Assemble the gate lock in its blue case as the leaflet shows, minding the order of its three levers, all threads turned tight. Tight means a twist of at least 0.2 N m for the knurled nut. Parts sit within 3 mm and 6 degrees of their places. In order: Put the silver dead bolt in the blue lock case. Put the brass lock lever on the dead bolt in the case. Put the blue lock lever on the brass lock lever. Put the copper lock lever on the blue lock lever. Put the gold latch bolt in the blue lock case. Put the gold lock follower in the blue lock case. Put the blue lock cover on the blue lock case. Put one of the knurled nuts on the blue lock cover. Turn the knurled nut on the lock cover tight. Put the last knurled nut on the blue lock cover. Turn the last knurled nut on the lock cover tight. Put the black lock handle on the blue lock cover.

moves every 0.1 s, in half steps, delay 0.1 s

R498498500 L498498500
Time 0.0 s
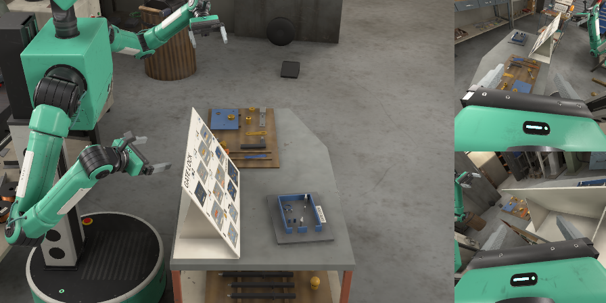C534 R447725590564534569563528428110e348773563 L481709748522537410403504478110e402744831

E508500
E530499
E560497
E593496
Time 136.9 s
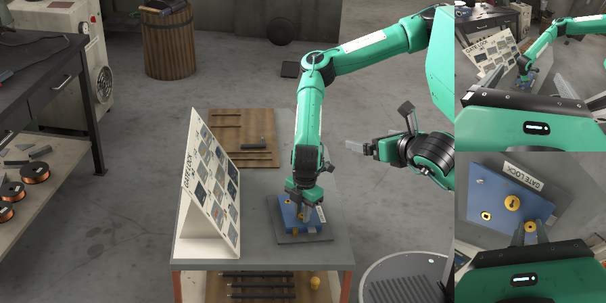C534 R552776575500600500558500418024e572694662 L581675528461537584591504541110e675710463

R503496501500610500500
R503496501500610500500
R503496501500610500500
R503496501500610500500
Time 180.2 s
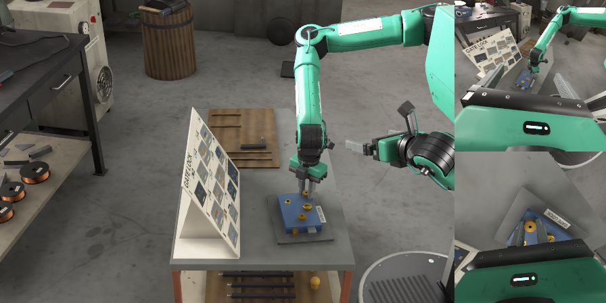C534 R558775602500600500568500426024e569682686 L581675528461537584591504541110e675710463

R501498502500610500500
R501498502500610500500
R501498502500610500500
R501498502500610500500
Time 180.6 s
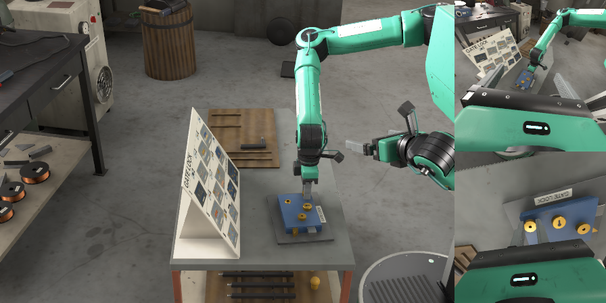C534 R558775602500600500490500401024e569685688 L581675528461537584591504541110e675710463

R501498502500610500500
R501498502502610499500
R501498502502610499500
R501498502500610500500
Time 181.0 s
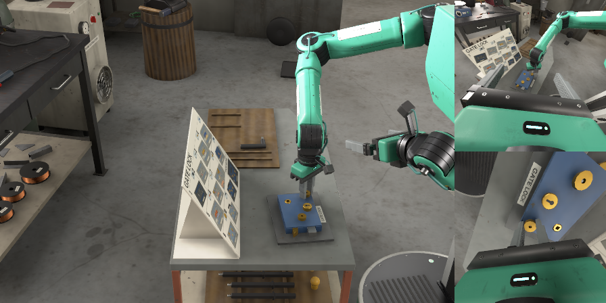C534 R558775603500600500419500442024e571690689 L581675528461537584591504541110e675710463

R501498502500610500500e505516502
R501498502500610500500
R501498502500610500500
R501498502500610500500
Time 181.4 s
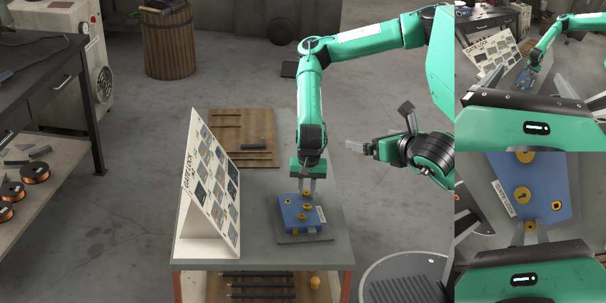C534 R558775603500600500402500522024e572694690 L581675528461537584591504541110e675710463

R501498502500610500500
R501498502500610500500
R501498502502610499500
R501498502502610499500
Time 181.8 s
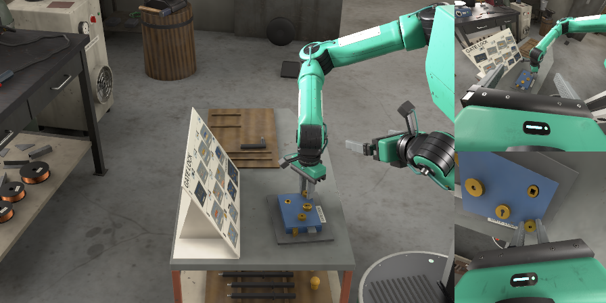C534 R558775603500600500452500588024e575700692 L581675528461537584591504541110e675710463

R501498502500610500500
R500498500500610500500e511524499
R500496500500610500500
R500496500500610500500
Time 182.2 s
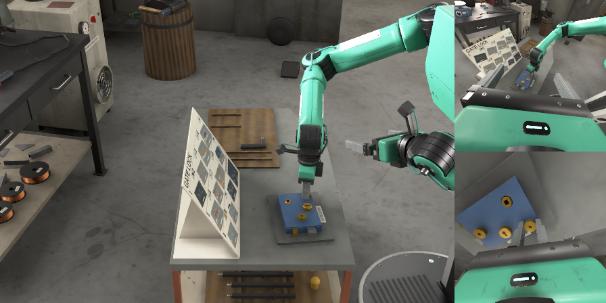C534 R558776603500600500534500594024e578706692 L581675528461537584591504541110e675710463

R500496500500610500500
R500496500500598500500
R500496500500558500500
R500496500500518500500
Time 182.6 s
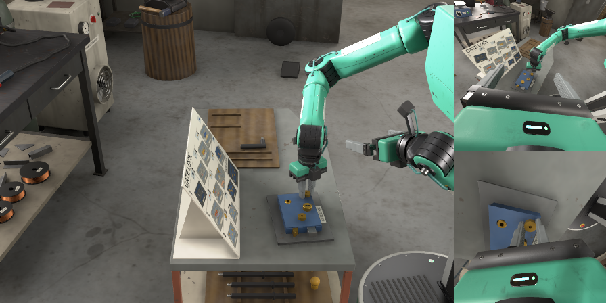C534 R558776603500600500592500540024e581713692 L581675528461537584591504541110e675710463

hold
hold
R501498502500500500500
hold
hold
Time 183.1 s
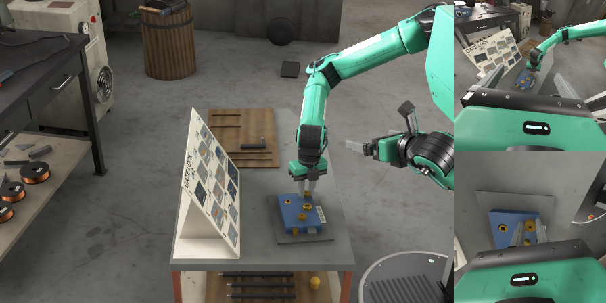C534 R558776603500600500595500532024e582714692 L581675528461537584591504541110e675710463

hold
R501498502500500500500
hold
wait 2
R501498502500498500510
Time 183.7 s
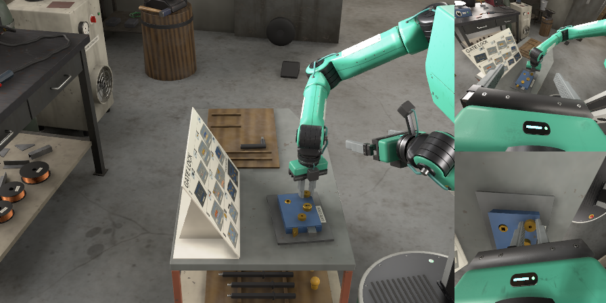C534 R558776603500600500595500531024e582714692 L581675528461537584591504541110e675710463

hold
hold
R503498501500464500500
R503498501498418501500
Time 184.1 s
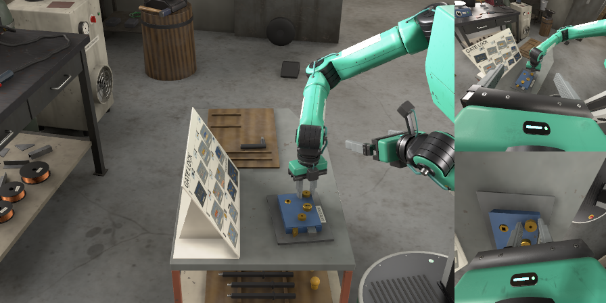C534 R558776603500600500594500535034e582714692 L581675528461537584591504541110e675710463

R503498501498396501500
R503498501500390500500
R503498501500390500500
R502498504500390500500
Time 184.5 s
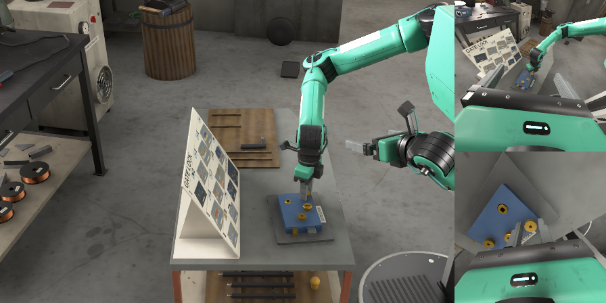C534 R558775603500600500541500591034e578708692 L581675528461537584591504541110e675710463

R502498504498390501500
R501498502497390499500
R501498502500390500500
R503498501500390500500
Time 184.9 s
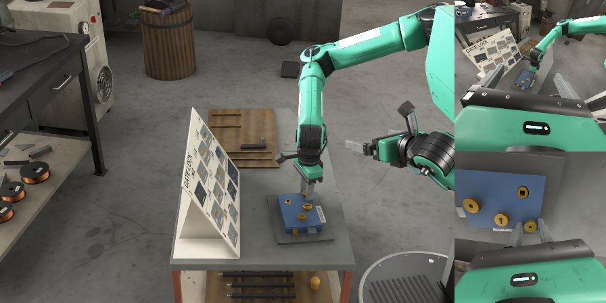C534 R558776603500600500459500591034e576702692 L581675528461537584591504541110e675710463

R503498501498390501500e488470493
R502498504498390501500
R502498504500390500500
R501498502500392500500
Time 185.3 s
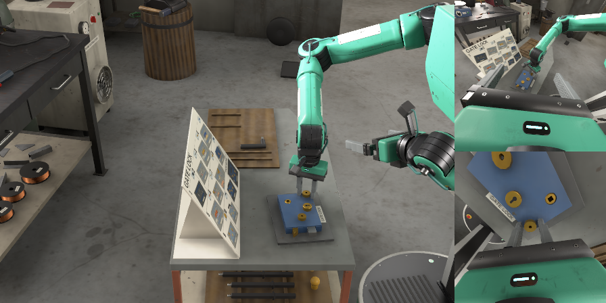C534 R558776603500600500404500529034e573696691 L581675528461537584591504541110e675710463

R501498502498392501500
R502498504497390499500
R502498504499390498500
R501498502500390500500
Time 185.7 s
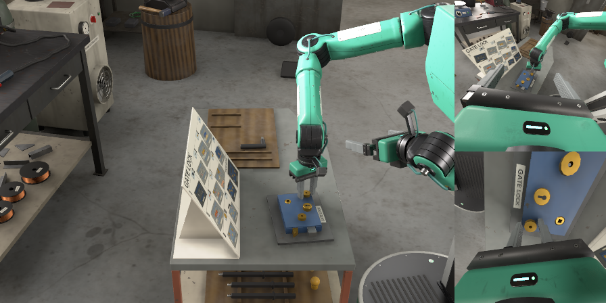C534 R558776603500600500415500448034e571691690 L581675528461537584591504541110e675710463

R501498502500390500500
R501498502498390501500
R501498502498390501500
R504498503500390500500e493476490
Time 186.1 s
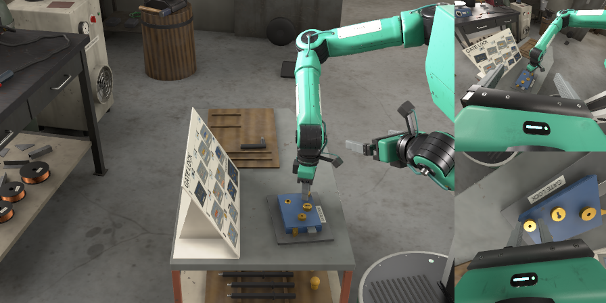C534 R558775603500600500482500402034e570687688 L581675528461537584591504541110e675710463

R503498501500390500500
R501498502500390500500
R502498504500390500500
R502498504498392501486
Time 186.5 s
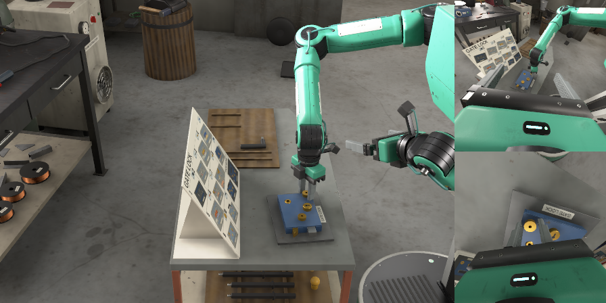C534 R558775602500600500562500422034e569682686 L581675528461537584591504541110e675710463

R502498504498424501500
R501498502500470500500
hold
R501498502500502500494
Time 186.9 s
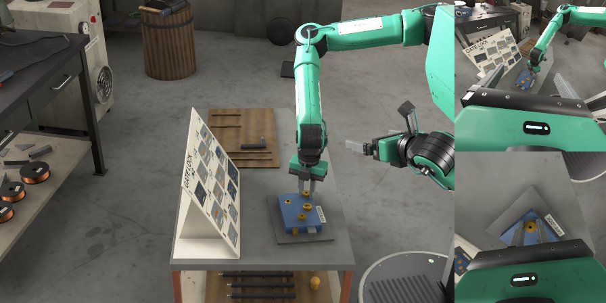C534 R558775603500600500590500456024e568680686 L581675528461537584591504541110e675710463

R501498502500534500500
R501498502500578500500
R501498502500604500500
R501498502500610500500
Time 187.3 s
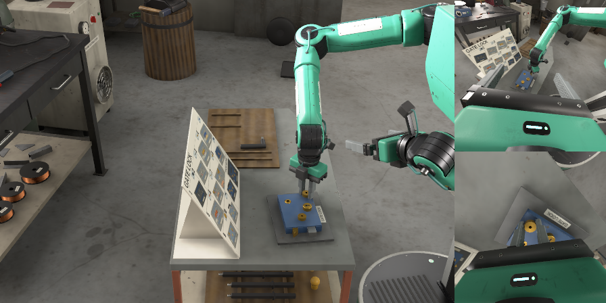C534 R558775603500600500566500425024e568682686 L581675528461537584591504541110e675710463

R501498502500610500500
R501498502500610500500e503512501
R501498502500610500500
R501498502500608500500
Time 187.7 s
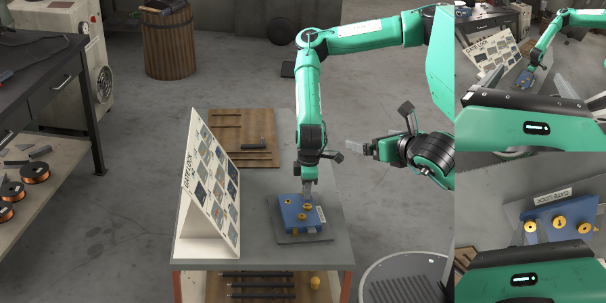C534 R558776602500600500487500401024e569685688 L581675528461537584591504541110e675710463

R501498502500610500500
R501498502502610499500
R501498502502610499500
R501498502500610500500
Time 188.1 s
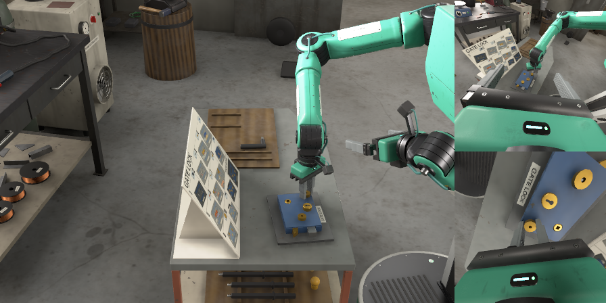C534 R558776603500600500418500443024e571689689 L581675528461537584591504541110e675710463

R501498502500610500500
R501498502500610500500
R501498502500610500500
R501498502500610500500
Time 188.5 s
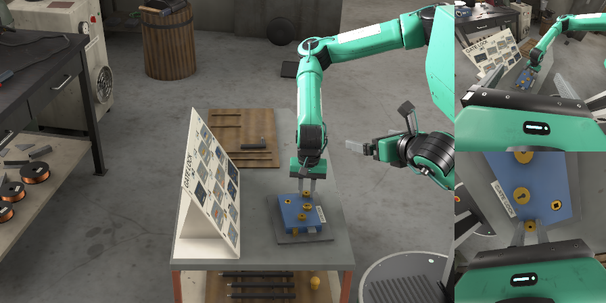C534 R558776603500600500403500524024e572694691 L581675528461537584591504541110e675710463

R501498502502610499500e507520501
R501498502502610499500
R501498502500610500500
R501498502500610500500
